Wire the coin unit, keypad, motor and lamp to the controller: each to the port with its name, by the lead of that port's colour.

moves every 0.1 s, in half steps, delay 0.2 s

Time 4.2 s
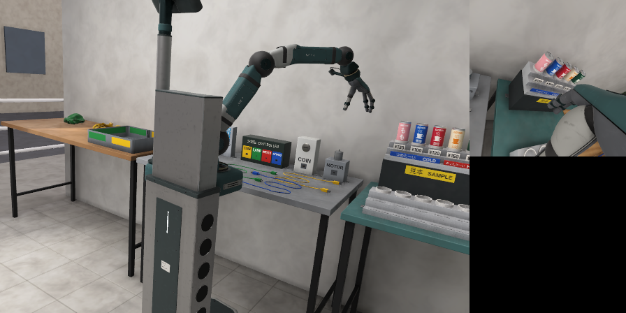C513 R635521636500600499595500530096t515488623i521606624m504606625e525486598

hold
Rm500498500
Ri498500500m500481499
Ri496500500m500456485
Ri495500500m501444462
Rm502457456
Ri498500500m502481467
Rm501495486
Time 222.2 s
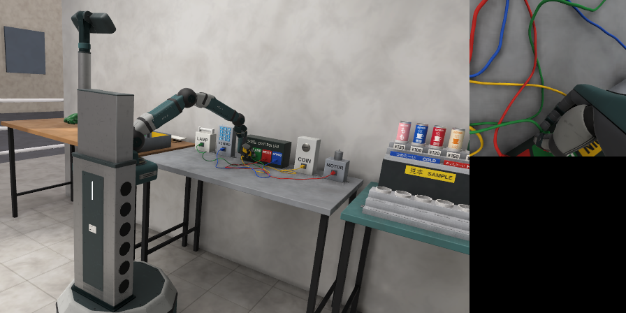C513 R535610757582558505445576535000t515536624i516557625m506544574e443530696

R502500504i502489496m500500497
R505500506t501509497m500500497
R506500508m500500497
R507498510500500500500t500510496i502487495m500500497
R508498512t500512496i502486495m500500497
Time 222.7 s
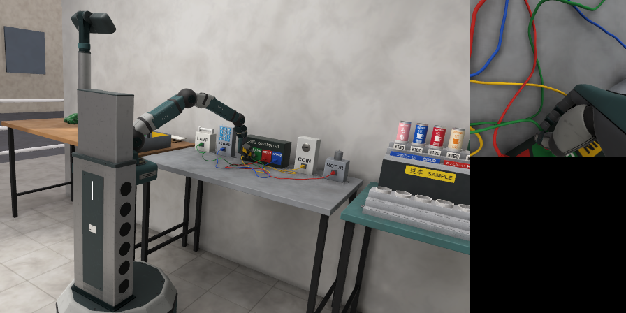C513 R536610757581558505444575535000t516538623i517556625m506544570e443531696

R510498515t500514495i502484493m500500497
R511498517m500500497
R512496519m500500497
R514496518m500501498
hold
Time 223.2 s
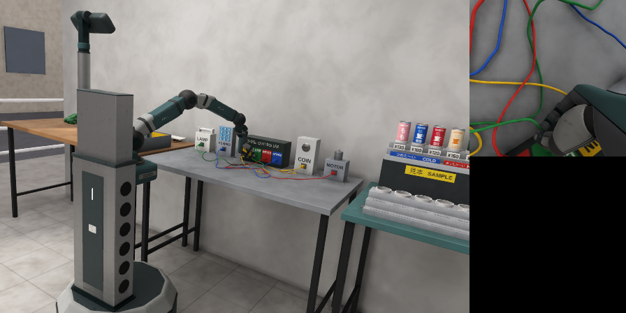C513 R536611757581559504444575535000t518538623i517555625m507544565e444533697

hold
R508498512
R505498506
R500500500
R496500497
R496500497
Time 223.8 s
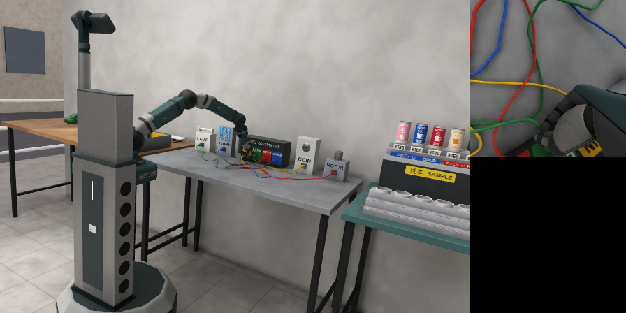C513 R536611757581559504444575534000t517538623i516555625m507545563e443532697

R498500496
hold
hold
Ri503485494m500500499
Rt501507497i502492496m500500502
Rt500494500i500506500m500498506
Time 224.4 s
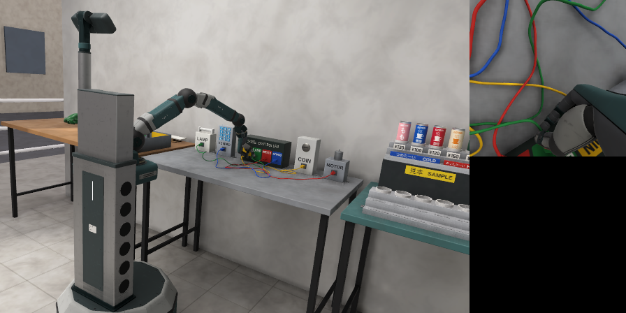C513 R535611757581558505444576535000t516538623i516555625m507545563e443531696

Rt499485501i498515501m500500507
Rt500484501i498517501m500499504
Rm500500502
R499500503t500495500i499505500m500500502
Rm500500505
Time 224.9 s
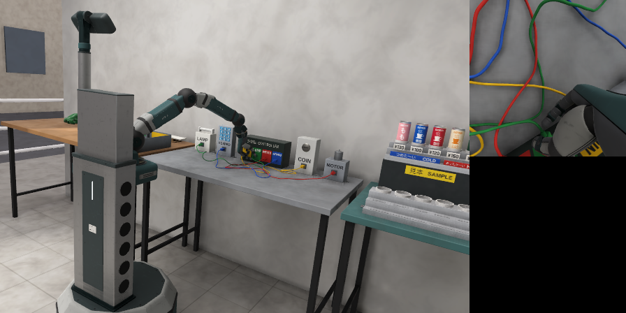C513 R535611757581558505445576535013t515527624i516567625m507544569e443530696

R498498501
R493490499i500499500m500500502
R483480497m500500501
R466464490
R453450479501500502500
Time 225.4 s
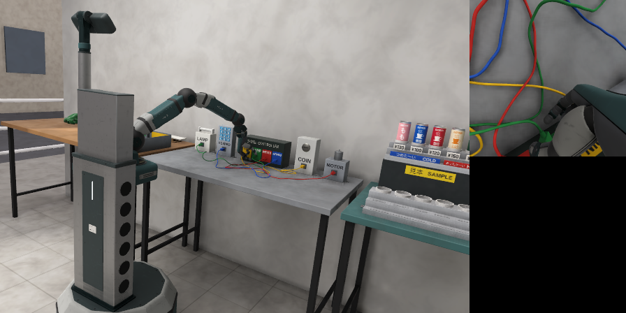C513 R535610757581558505444575535021t515522624i515572625m507544574e442530696

R458444449501504502500
R475448421500510500500
R496454399500514500500
R509460390498516501500
R515462389498518501500
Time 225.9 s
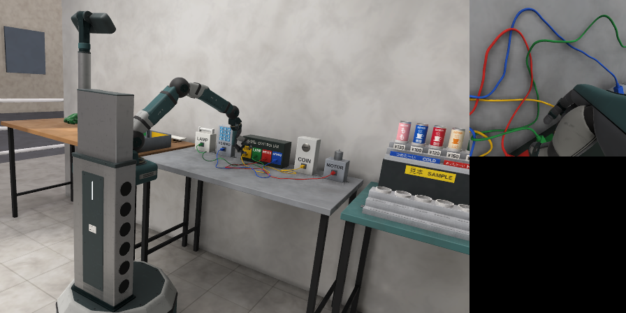C513 R526598747582558503445575537020t515522624i515571625m507543574e433517688

R517462388498518501500
R516460386498520501500
R518460385498520501500
R518462385500520500500
R517464388500520500500
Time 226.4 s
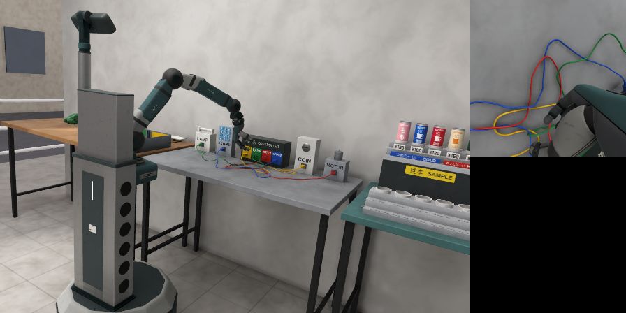C513 R528588719581558490451575544020t515522624i515571625m507543574e427508674

R513468403500518500500
R512474422498514501500
R508486453
hold
hold
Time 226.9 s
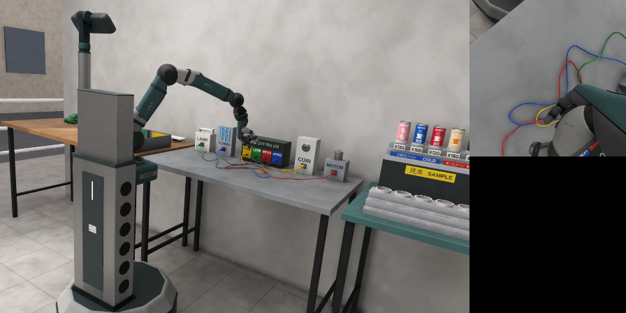C513 R532580695579558478459575551020t515522624i515571625m507543574e423504666

hold
hold
hold
R501500497
hold
hold
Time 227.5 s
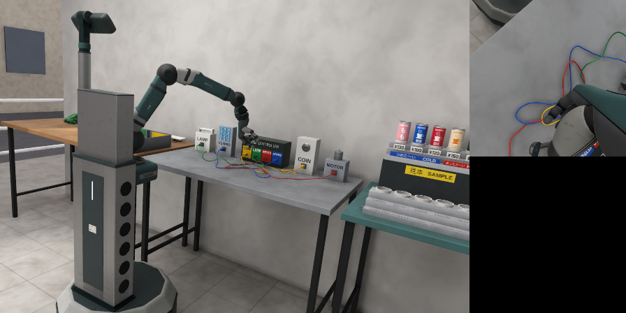C513 R532579691578558477459575551020t515522624i515571625m507543574e423504665

hold
hold
hold
hold
hold
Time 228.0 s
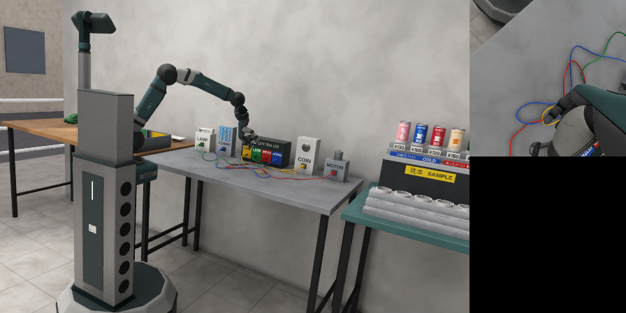C513 R532579691578558477459575551020t515522624i515571625m507543574e423504665

hold
hold
hold
hold
hold
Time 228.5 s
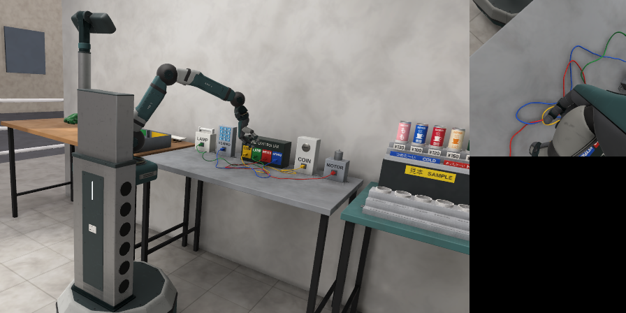C513 R532579691578558477459575551020t515522624i515571625m507543574e423504665

done
